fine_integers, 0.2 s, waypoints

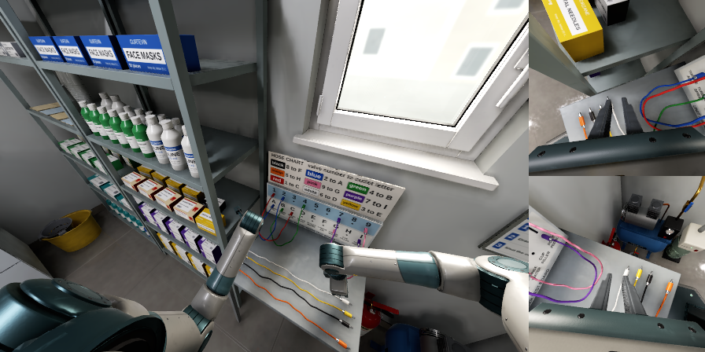R 504 -148 924, 20 -36 -91, -98 -14 -16, 24. L 553 294 923, 28 28 -92, 92 -37 16, 23. Base. Camera 136 32 1672, 73 29 -61, 37 -93 0
50426,-14804,92420,21961,-19625,5952,2445,55307,29431,92258,-24605,-17240,-6100,2349,0,0,0

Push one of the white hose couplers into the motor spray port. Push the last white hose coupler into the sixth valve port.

49044,-17023,89120,19268,-20842,5050,2445,53991,29735,89053,-21823,-18782,-5484,2649,-6,-5,-2
